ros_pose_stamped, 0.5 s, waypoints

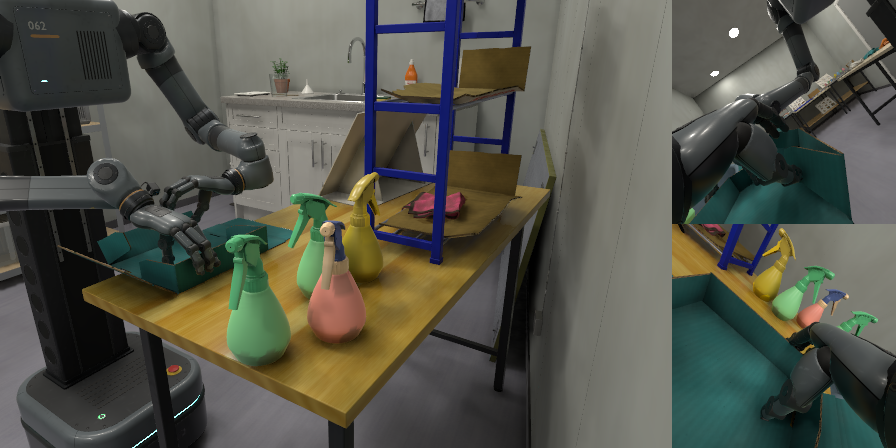R 542 -75 31, 25 6 -97, 95 17 26, 93, tips 17 -7 123, 29 102 125, 6 102 125, -18 102 121. L 368 43 70, -19 -66 -72, 18 70 -69, 58, tips 18 -9 124, 27 -84 125, 6 -84 124, -16 -84 121. Base. Camera 1250 -614 413, -53 78 -34, 83 55 -1
right_pose: {position: {x: 0.5420, y: -0.0748, z: 0.0311}, orientation: {x: 0.636, y: 0.761, z: 0.104, w: 0.079}}
right_gripper: {position: 0.0928}
right_thumb: {thumb_x: 0.0168, thumb_y: -0.0072, thumb_z: 0.1227}
right_index: {index_x: 0.0286, index_y: 0.1021, index_z: 0.1248}
right_middle: {middle_x: 0.0056, middle_y: 0.1022, middle_z: 0.1246}
right_ring: {ring_x: -0.0175, ring_y: 0.1021, ring_z: 0.1209}
left_pose: {position: {x: 0.3684, y: 0.0430, z: 0.0698}, orientation: {x: -0.119, y: -0.921, z: 0.367, w: 0.055}}
left_gripper: {position: 0.0585}
left_thumb: {thumb_x: 0.0176, thumb_y: -0.0089, thumb_z: 0.1240}
left_index: {index_x: 0.0269, index_y: -0.0835, index_z: 0.1249}
left_middle: {middle_x: 0.0056, middle_y: -0.0842, middle_z: 0.1242}
left_ring: {ring_x: -0.0159, ring_y: -0.0839, ring_z: 0.1208}
base: {forward: 0.0000, left: 0.0000, turn_left: 0.000}

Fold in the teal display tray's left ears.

right_pose: {position: {x: 0.5375, y: -0.0779, z: 0.0145}, orientation: {x: 0.635, y: 0.762, z: 0.096, w: 0.080}}
right_gripper: {position: 0.0761}
right_thumb: {thumb_x: 0.0174, thumb_y: -0.0033, thumb_z: 0.1233}
right_index: {index_x: 0.0277, index_y: 0.0891, index_z: 0.1273}
right_middle: {middle_x: 0.0056, middle_y: 0.1027, middle_z: 0.1246}
right_ring: {ring_x: -0.0180, ring_y: 0.1020, ring_z: 0.1209}
left_pose: {position: {x: 0.3902, y: 0.1214, z: 0.1191}, orientation: {x: -0.118, y: -0.921, z: 0.367, w: 0.056}}
left_gripper: {position: 0.0586}
left_thumb: {thumb_x: 0.0165, thumb_y: -0.0091, thumb_z: 0.1240}
left_index: {index_x: 0.0270, index_y: -0.0842, index_z: 0.1253}
left_ring: {ring_x: -0.0157, ring_y: -0.0837, ring_z: 0.1208}
